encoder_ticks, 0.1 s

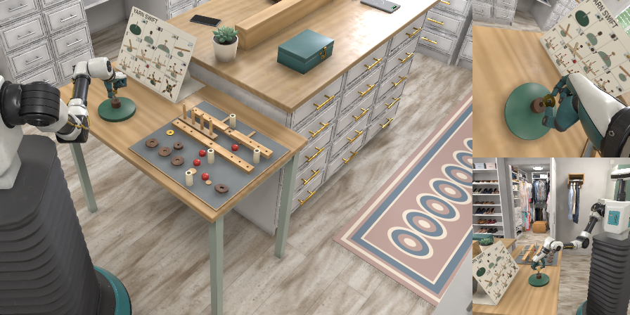R joints 34 -1 69 -11 -67 16, 627 -245 891, 0 0 -100, 97 -25 0, 15, tips 17 25 107, 18 67 108, 6 45 64, -10 42 57, -22 41 52. Torso joints 407. Base. Camera -1048 -633 2088, 73 -6 -69, -6 -100 2
2435,2032,2835,1922,1289,2227,15,17,25,107,18,67,108,6,45,64,-10,42,57,-22,41,52,407,0,0,2048

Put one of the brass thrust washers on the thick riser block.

2430,2034,2818,1921,1311,2232,0,17,28,105,17,63,106,6,45,64,-11,42,57,-21,41,53,407,0,0,2048
